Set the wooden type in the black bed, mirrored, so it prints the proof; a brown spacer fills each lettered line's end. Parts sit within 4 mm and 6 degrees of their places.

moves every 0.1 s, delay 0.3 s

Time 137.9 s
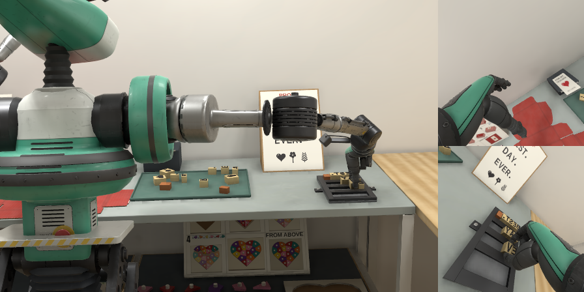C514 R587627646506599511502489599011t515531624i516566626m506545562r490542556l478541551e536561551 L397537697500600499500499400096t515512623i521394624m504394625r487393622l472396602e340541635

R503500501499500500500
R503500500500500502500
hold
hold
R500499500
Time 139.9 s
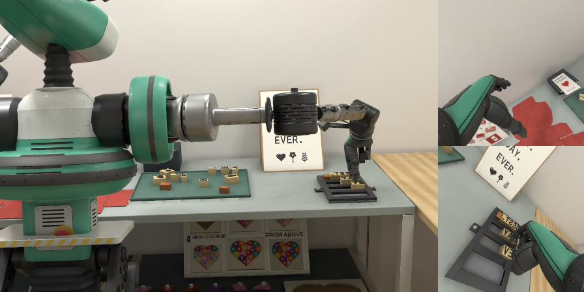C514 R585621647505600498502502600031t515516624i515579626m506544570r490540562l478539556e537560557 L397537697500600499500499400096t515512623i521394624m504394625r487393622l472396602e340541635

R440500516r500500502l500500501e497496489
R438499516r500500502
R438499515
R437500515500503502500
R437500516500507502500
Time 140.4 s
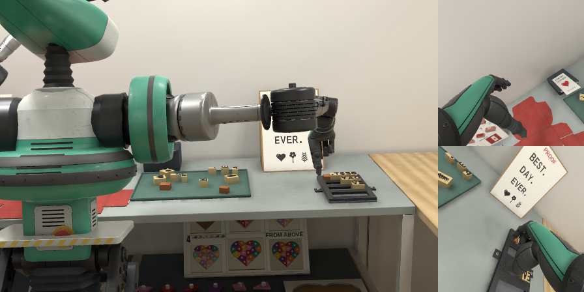C514 R559618653506600498502502600031t515515624i515579626m506543574r490540565l478539560e535556550 L397537697500600499500499400096t515512623i521394624m504394625r487393622l472396602e340541635

R437500516500512501500
R437501515500517501500e505509524
R437501515500522501500e506515535
R438500516501525501500
R438499516501526501500
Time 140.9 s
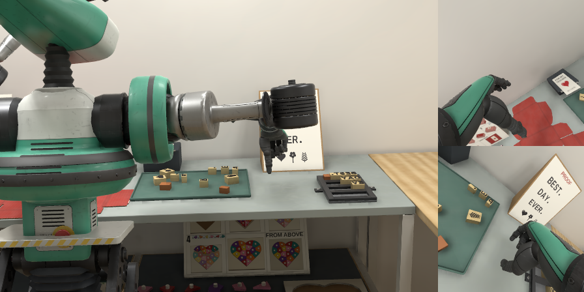C514 R525618660505600497515502599032t515515624i515579626m506543574r490540566l478539560e536555553 L397537696500600499500499400096t515512623i521394624m504394625r487393622l472396602e340541635

R437500515500526501500
R437500516500526501500
R438501516500526500500e473523580
R437501515500526500500
R437500515500526500500e452514574
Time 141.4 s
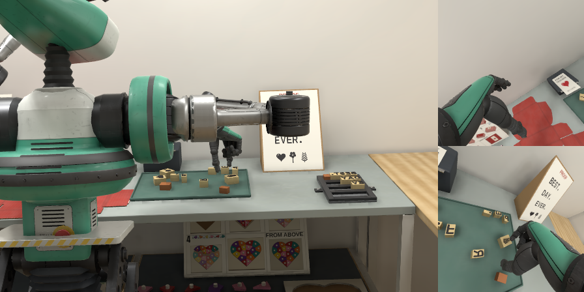C514 R492618667501600498557501582032t515515624i515579626m506543574r490540566l478539560e536565579 L397537696500600499500499400096t515512623i521394624m504394625r487393622l472396602e340541635

R440500514500525500500e448498565
R446500513501524500500e449478554
R457504510501520500500e455476540
R467508507501516500500e463484528
R478510505500511500500e474493517
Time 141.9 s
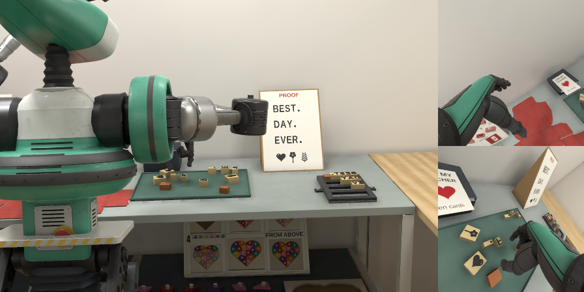C514 R459618674500600499588501547032t515515624i515579626m506543574r490540566l478539560e515573618 L397537697500600499500499400096t515512623i521394624m504394625r487393622l472396602e340541635

R488508503500507500500e484498509
R495504501e494499503
hold
hold
R500500500
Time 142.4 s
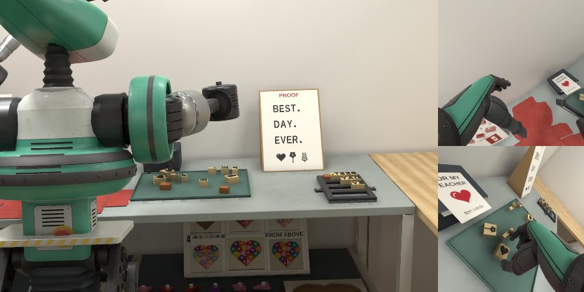C514 R446622677501600500597499526032t515515624i515579626m506543574r490540566l478539560e497565631 L397537697500600499500499400096t515512623i521394624m504394625r487393622l472396602e340541635

R500502500t500503500i500497500
R500509500500501501500t500508500i500491500e500498500
R501515500501501501500t500502500i500497500e499496501
R501514500t500507499i500493499m500500499r500500499l501500499e498495501
R500509500t500503500i500495500m500500501r500500501l501500500e498496501
Rt500503500r500500501
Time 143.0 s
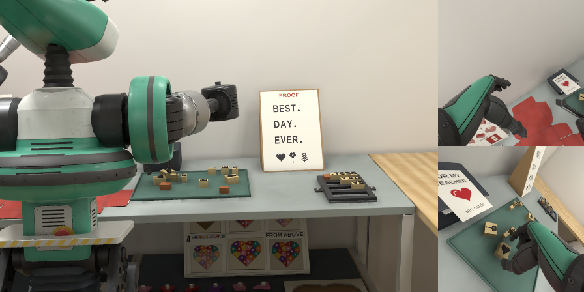C514 R446624677500600500597500525026t515518624i515575626m506543574r490540566l478539560e496565632 L397537697500600499500499400096t515512623i521394624m504394625r487393622l472396602e340541635

R500501499500501500500t500499500i500498499
Rt501505499i501494498m500501499r500500498l500500499
R500499500t501510498i501490497m500500497r500500497l500500497
R500492500t501512498i501490498m500500497r500500497e500490500
R500485500t501512498i501490498m500500497r500500497l501500497e500482500
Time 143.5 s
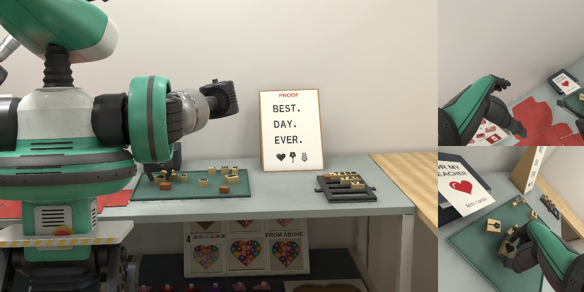C514 R446629677499600501597500525021t515522624i515570626m507543574r490540566l479539560e496564632 L397537697500600499500499400096t515512623i521394624m504394625r487393622l472396602e340541635

R502479499m500500497r500500497e503482498
R505478498i501489498m500500497r500500497l501501498
R513480496500498501500m500500497r500500497l500500498
R522485492499495501500
R534492488499492501500m500500497r500501497l500500498
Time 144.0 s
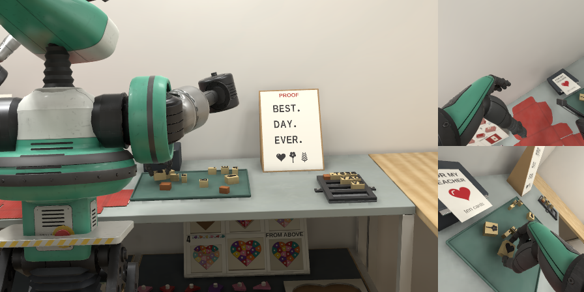C514 R446624677500600501597500524019t515523624i515569625m507544570r490540562l479539556e496558632 L396537697500600499500499400096t515512623i521394624m504394625r487393622l472396602e340541635

R544497485499489501500
R551500483499487502500t500511498m500500497l500501498e549498455
R555500482499486502500e547499447
R556500481499485502500m500501498r499501499l500501499
R556499481499484501500
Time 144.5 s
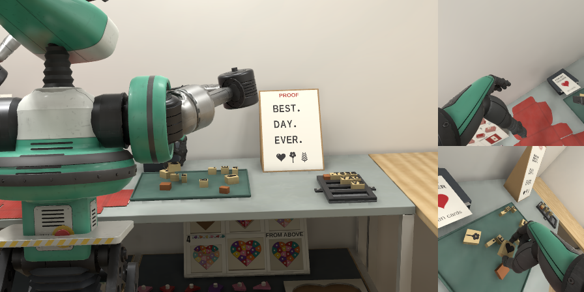C514 R461617673498600500594502535019t515523624i515569625m507544565r490540558l479540553e511555622 L396537697500600499500499400096t515512623i521394624m504394625r487393622l472396602e340541635

R556501481499485501500
R556500481499485501500r500502499l500501499
R556500481498485501500
R556500481498484501500
R556500481499484501500e499515440
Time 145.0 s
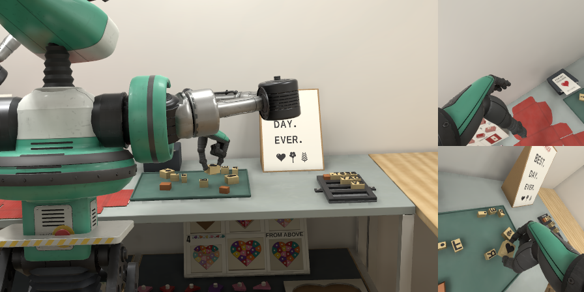C514 R490617664495600497580506559019t515523624i515569625m507545563r490541556l478541551e533559590 L397537696500600499500499400096t515512623i521394624m504394625r487393622l472396602e340541635

R556500481499485501500e495516448
R556500482499485501500e493514457
R556500482498484501500e493509466
R556500481498484500500e493508475
R556500481499485500500
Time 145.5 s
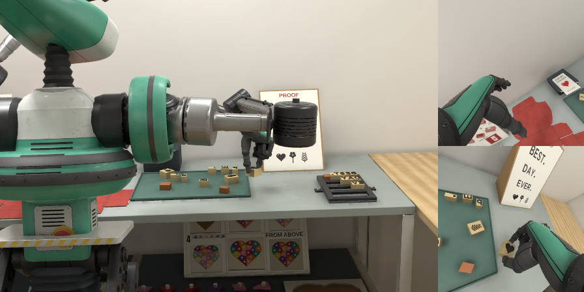C514 R521617655495600492560510579019t515523624i515569625m507545563r490543556l478542550e537567557 L397537696500600499500499400096t515512623i521394624m504394625r487393622l472396602e340541635

R556499482499485500500
R556500482498485500500
R556500482498484500500e501502505
R555500482498484499500e502502508
R552500482499485499500e504499513
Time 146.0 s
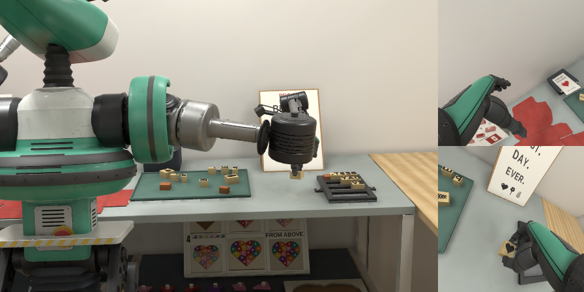C514 R551617646496599487536514592019t515523624i515569625m507545563r490543556l478542550e534570545 L397537697500600499500499400096t515512623i521394624m504394625r487393622l472396602e340541635

R547500484498486499500e505496518
R539502487498488499500
R530505490499491499500
R520507493499494499500
R512507495499496499500
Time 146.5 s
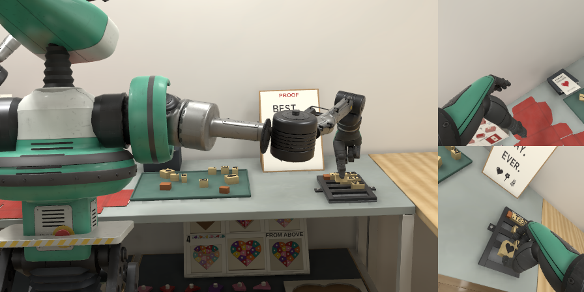C514 R579617637500599483509517598019t515523624i515569625m507545563r490543556l478542550e535570550 L397537696500600499500499400096t515512623i521394624m504394625r487393622l472396602e340541635

R505505497
hold
hold
hold
R501506500499500499500
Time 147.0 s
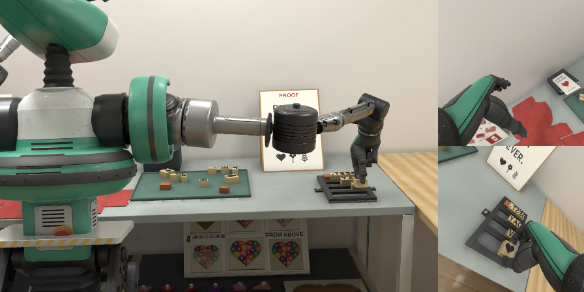C514 R589621634502598481498519598019t515523624i515569625m507545563r490543556l478542550e536568557 L397537697500600499500499400096t515512623i521394624m504394625r487393622l472396602e340541635

R501513501498501498500
R501513501498501499500
R500509501
R500505503
R499502505501500500500
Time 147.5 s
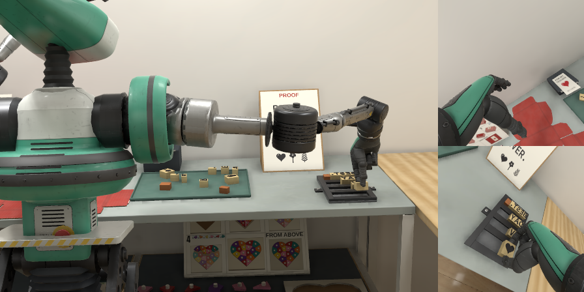C514 R590623634503598480499520598019t515523624i515569625m507545563r490543556l478542550e536568557 L397537696500600499500499400096t515512623i521394624m504394625r487393622l472396602e340541635

R499500503505500500500
R500501499509500499500
R500501497512500499500
R500501497512500500500
R501501497
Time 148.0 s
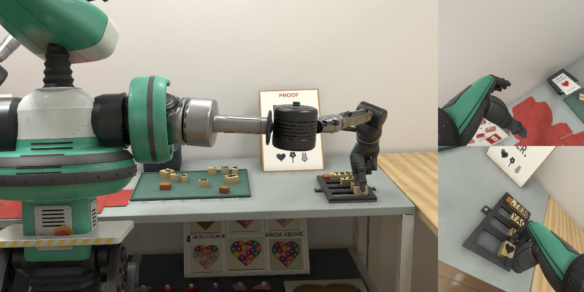C514 R590626635503598482500518598020t515522624i515568625m507545563r490543556l478542550e537568557 L397537696500600499500499400096t515512623i521394624m504394625r487393622l472396602e340541635

R503501498503500500500
R503501498501500501500
R503501498
R502500499
hold
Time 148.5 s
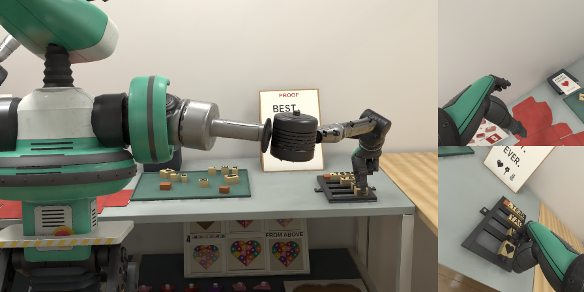C514 R590627635504600496499504600020t515522624i515568625m507545563r490543556l478542550e535571551 L397537696500600499500499400096t515512623i521394624m504394625r487393622l472396602e340541635

hold
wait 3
R500500499
hold
hold
Rt501506499i501495499
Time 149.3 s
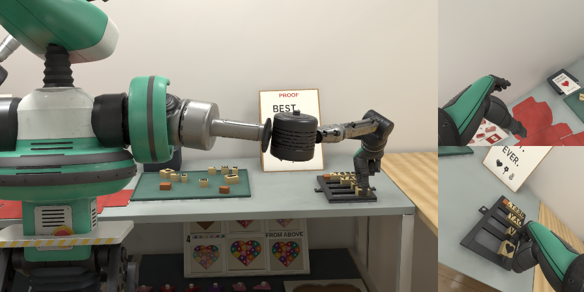C514 R591627634503600497499503600020t515522624i515568625m507545563r490543556l478542550e535571552 L397537697500600499500499400096t515512623i521394624m504394625r487393622l472396602e340541635

R500501499t500499500i500499500
Ri500501500
R500499499t500498500i500501500
Rt500498500i500502500
R500497499t500497500i500502500
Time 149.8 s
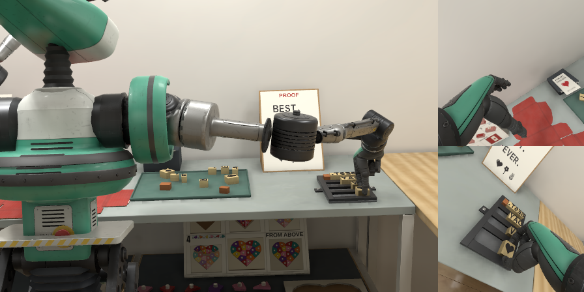C514 R591627634503600497499503600020t515522624i515570625m507545563r490543556l478542550e535571551 L397537697500600499500499400096t515512623i521394624m504394625r487393622l472396602e340541635

R500492498t500493500i500508500m500499504r500498504l500499503
R498486499t500495500i500507500m500498507r500499504
R494479502500496501500i500504500m500499507r500498507l501498506
R488476506500490502500m500500506l501499504e501499505
R479483512500483502500m500501504r500500503l500500503e502499509
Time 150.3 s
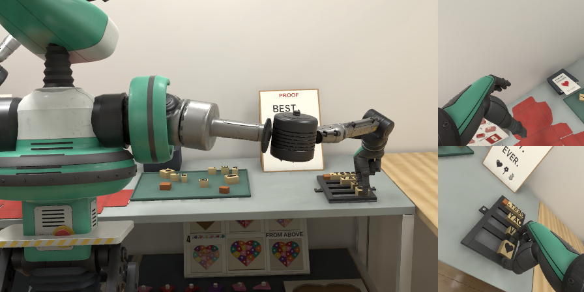C514 R591626634503600497499503600027t515518624i515574626m507544564r490542557l478541551e535571551 L397537697500600499500499400096t515512623i521394624m504394625r487393622l472396602e340541635

R471493516500476502500r500500502l500500502e504499515
R466498518499470503500m500500502r500500502
R463499518499466504500
R461499519498465504500r500500501l501500501
R461499519498465504500
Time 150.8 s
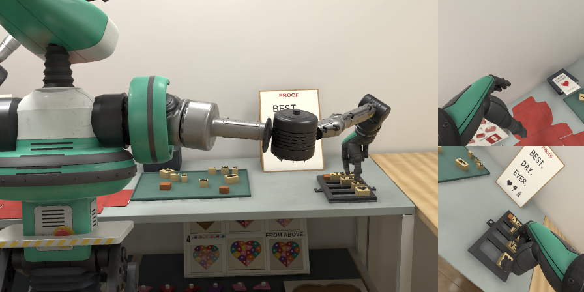C514 R582618637501600497476503597032t515515624i515579626m507544573r490541564l478540557e536570554 L397537696500600499500499400096t515512623i521394624m504394625r487393622l472396602e340541635

R461499519497464504500
R460499519497464503500
R460499519497465502500
R460499518496465502500
R460499518496465502500
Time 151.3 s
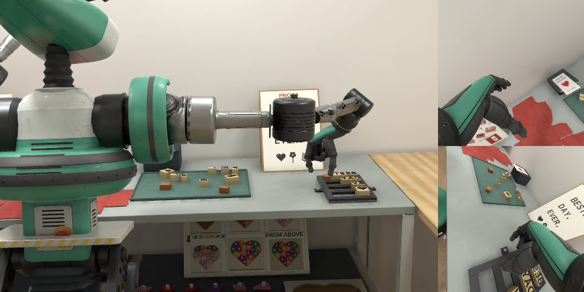C514 R562617646498600492422503563032t515514624i515579626m507543574r490541566l479539559e537564570 L397537696500600499500499400096t515512623i521394624m504394625r487393622l472396602e340541635

R460500519496465501500e488489542
R460500519496465500500e485489541
R460498519496465500500e482490540
R459499517495465499500
R459499518496465499500
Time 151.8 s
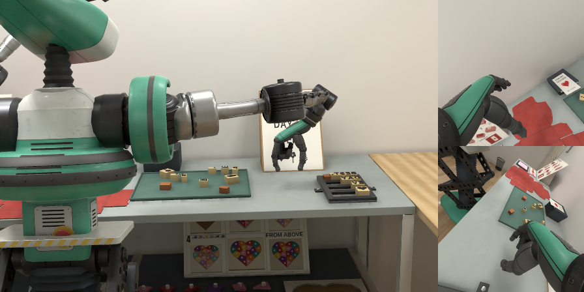C514 R540618655502599485400503502032t515514624i515579626m507543574r490541566l479539559e533558590 L397537697500600499500499400096t515512623i521394624m504394625r487393622l472396602e340541635

R459500518496465498500
R459500518497465498500
R459499517497465497500e473493531
R459499516497465496500e471491529
R459499517498465496500
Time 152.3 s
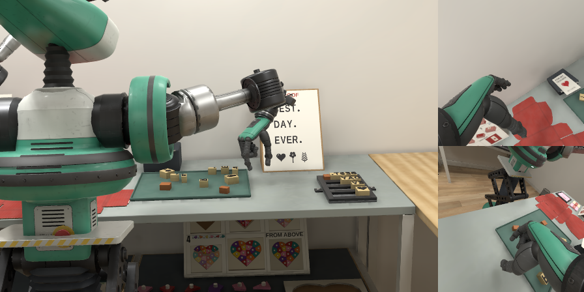C514 R519617665515597483420502440032t515514624i515579626m507543574r490541566l479539559e522555610 L397537697500600499500499400096t515512623i521394624m504394625r487393622l472396602e340541635

R459500516498465496500
R460500516499465496500
R460499516499464496500e471492517
R460499516500464496500e471492516
R460499516500465496500e471492514
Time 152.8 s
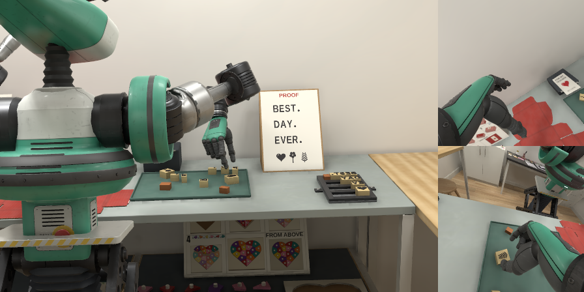C514 R498617673530595493473502404032t515514624i515579626m507543574r490541566l479539559e507552625 L397537697500600499500499400096t515512623i521394624m504394625r487393622l472396602e340541635

R461499516501467496500e472492512
R461499516502469496500e473493510
R461499516502473497500e473495509
R461500515501478498500e471498509
R464500515501485499500
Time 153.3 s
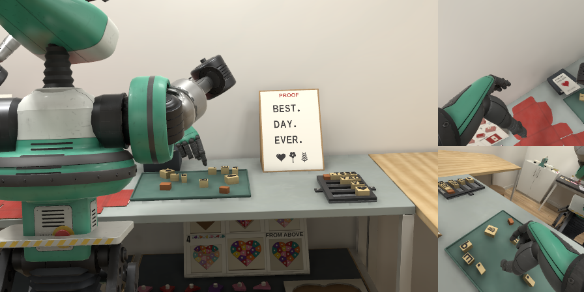C514 R476617682534593514537501407032t515514624i515579626m507543574r490541566l479539559e491548633 L396537697500600499500499400096t515512623i521394624m504394625r487393622l472396602e340541635

R467500515501491499500
R473505512
R478510510501499500500
R486511506
R492509503
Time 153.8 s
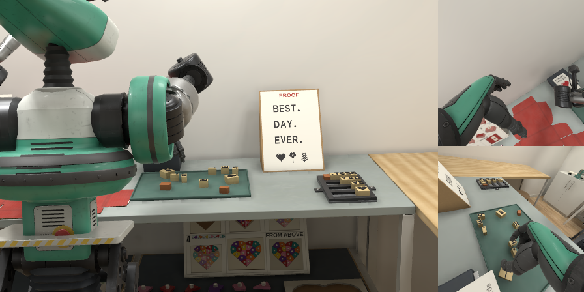C514 R456617691530591528567500426032t515514624i515579626m507543574r490541566l479539559e476548637 L397537697500600499500499400096t515512623i521394624m504394625r487393622l472396602e340541635

R497505501
hold
hold
hold
R500508500499500500500t500502500i500498500
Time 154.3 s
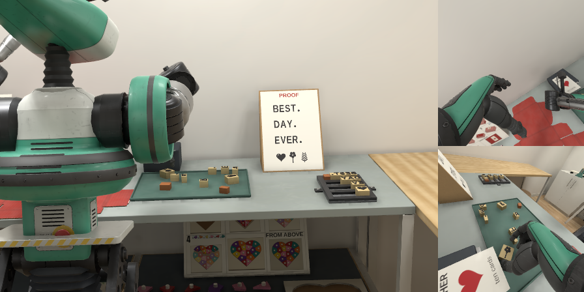C514 R449622694530591528568501426032t515514624i515579626m507543574r490541566l479539559e468553639 L397537697500600499500499400096t515512623i521394624m504394625r487393622l472396602e340541635

R501516500t500506499i500494499m500500499r500500499
R501515500t500502500i500498500m499500500r500500501
R500509500t500503500i500497500r500500501
R499504500t500500501i500501500
hold
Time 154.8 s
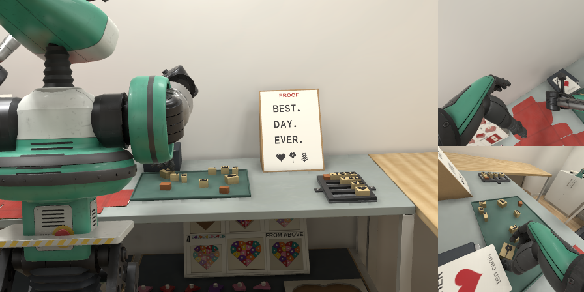C514 R449627694530591527568500426026t515518624i515575625m507543574r490541565l479539559e467555639 L397537697500600499500499400096t515512623i521394624m504394625r487393622l472396602e340541635

Rt500499500
hold
Rt500504499i500498500
Rt500506500i500496500
Ri500496500
Rt500504500i500496500
Ri500496500
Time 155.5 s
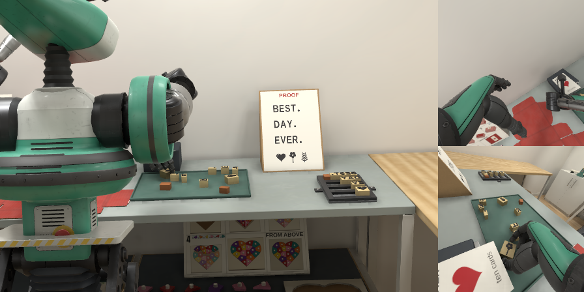C514 R449628694530591528568500426026t515519624i515575625m506543574r490541566l479539559e467557639 L397537697500600499500499400096t515512623i521394624m504394625r487393622l472396602e340541635

Rt500503499i500497499r500500499
Rt501507499i501493499m501501498r500500498l500500499
Rt501512498i501489498m501500497r500500497l500500497
R500498500m500500497r500500497
R500492500t501512497i501488497m500500497r500500497l501500498e500493499
R501485499m500500497r500500497l501501498e502488499
R501480499m500500497r500500497l501501498
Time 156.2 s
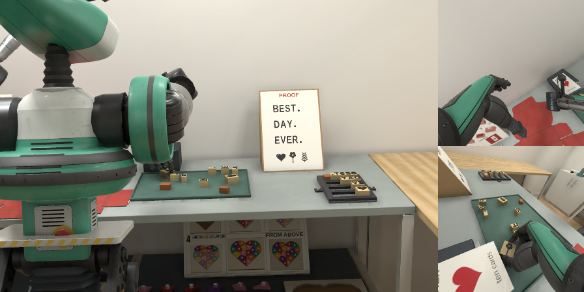C514 R449628694530591527568500426018t515525624i515571625m507543572r490541564l479540557e467557639 L397537697500600499500499400096t515512623i521394624m504394625r487393622l472396602e340541635

R503479497m500500497r500500497l500500498
R508480493500500501500m500500497r500501497l500500498
R514485488
R522492483499500500500m500500497r500501498l500501498
R529498480499501500500e533488490
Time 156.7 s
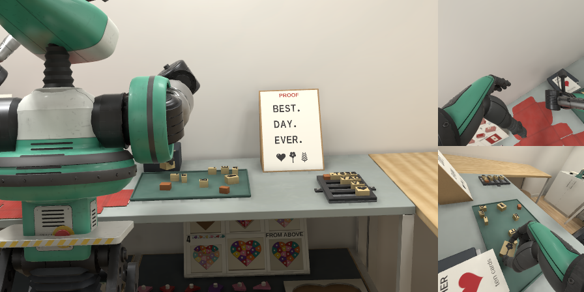C514 R450620693530591528568500426018t515525624i515571625m506544567r490540559l479540554e468552639 L396537697500600499500499400096t515512623i521394624m504394625r487393622l472396602e340541635

R533500477499506500500e532491490
R534500476499511500500m500501499r499501499l500501499e532494488
R535500476499518500500
R535500477498525499500
R535500478498530499500
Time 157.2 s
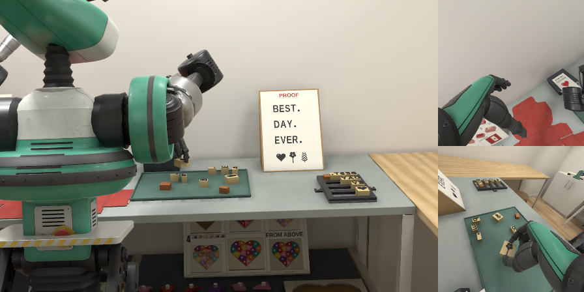C514 R464617683531592526564500423018t515525624i515571625m506544563r490542557l478541551e484545634 L397537697500600499500499400096t515512623i521394624m504394625r487393622l472396602e340541635

R536500479498534500500e524507489
R536500480498536501500e525506486
R536500480498536501500e525508486
R537500480498535500500e525507484
R537500481498535500500e525507482
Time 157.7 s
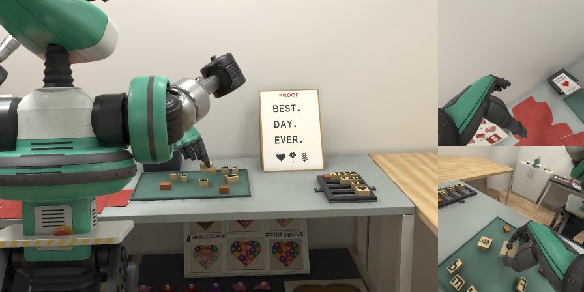C514 R484617671539592506518498402018t515525624i515571625m506544563r490542556l478542551e499547629 L397537697500600499500499400096t515512623i521394624m504394625r487393622l472396602e340541635

R537499483498535501500e524507480
R538500482498535501500e524508479
R538500482499535501500e524508477
R538501483499535501500e522509476
R539499484499535502500e520508474
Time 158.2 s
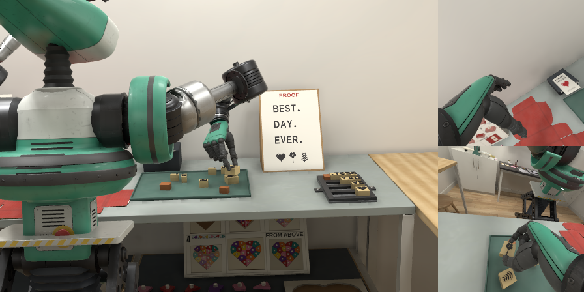C514 R504617661533592478454495411018t515525624i515571625m506544563r490542556l478542551e512551620 L397537697500600499500499400096t515512623i521394624m504394625r487393622l472396602e340541635

R539500483499535502500e518507475
R539500483500535501500e519511472
R539499484500535501500
R539500483500535502500
R539500484500535502500
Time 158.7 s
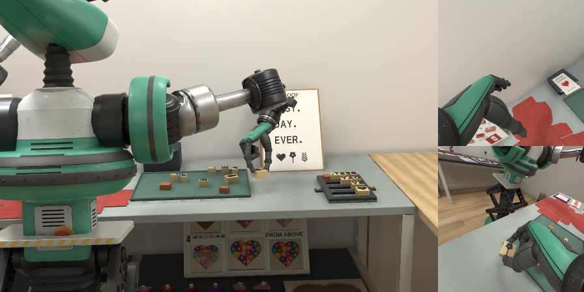C514 R523617652509592462410492458018t515525624i515571625m506544563r490542556l478542551e524555607 L397537697500600499500499400096t515512623i521394624m504394625r487393622l472396602e340541635

R539500484500535501500
R539500485501535501500
R538500485501535501500
R538500485501535501500
R538499485501535501500
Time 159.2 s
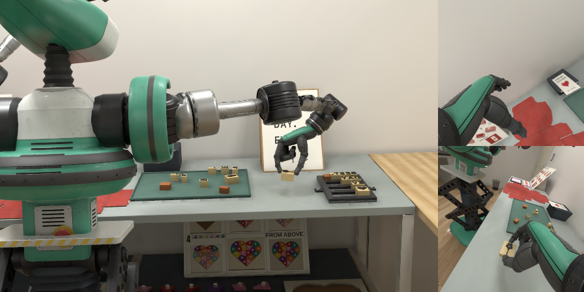C514 R543617644481592465403489522018t515525624i515571625m506544563r490542556l478542551e532561594 L397537697500600499500499400096t515512623i521394624m504394625r487393622l472396602e340541635

R538500485501535501500
R538500486502535500500
R537500487502534500500
R534500488502533500500
R531501489502532500500t500512498m500501500r500501499
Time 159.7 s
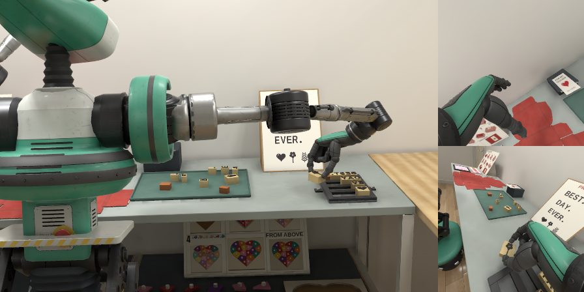C514 R563617638462591485437486576018t515525624i515571625m506544563r490542556l478542551e536563580 L397537697500600499500499400096t515512623i521394624m504394625r487393622l472396602e340541635

R525502491501527500500e497508467
R519503494501521500500
R512506497501514499500
R507508498501509499500
R502506499
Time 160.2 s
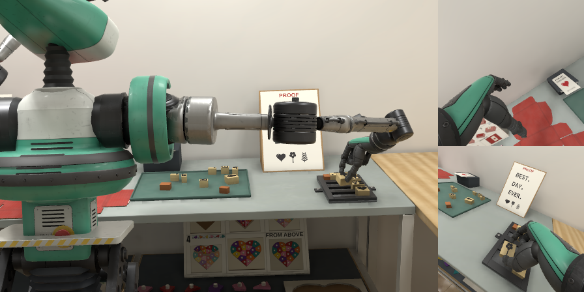C514 R580617634460591509487484598019t514525625i515570625m506545563r490543556l478542551e537566562 L397537696500600499500499400096t515512623i521394624m504394625r487393622l472396602e340541635

R500502500500501500500
R500499500
hold
hold
R498501500501501498500
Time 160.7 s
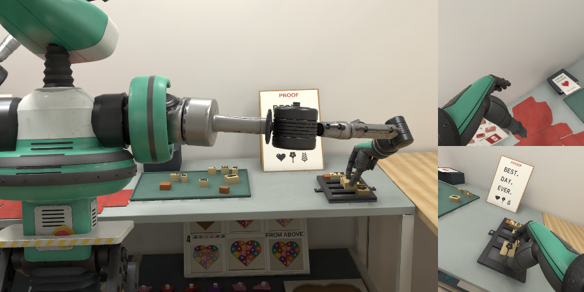C514 R582620634462591515498483599019t514525625i515570625m506545563r490543556l478542551e536567557 L397537697500600499500499400096t515512623i521394624m504394625r487393622l472396602e340541635

R497504501
R498508501501501498500
R499512501
R500512499500500500500
R500509498
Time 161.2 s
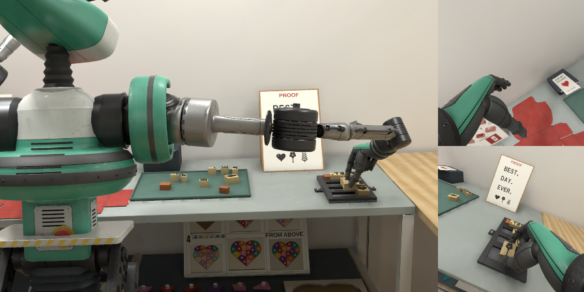C514 R582621634464592516499482598019t514525625i515570625m506545563r490543556l478542551e536568554 L397537696500600499500499400096t515512623i521394624m504394625r487393622l472396602e340541635

R500505496
R500502495499500500500
R500501497495500500500
R500500501491500500500
R500501504488500500500
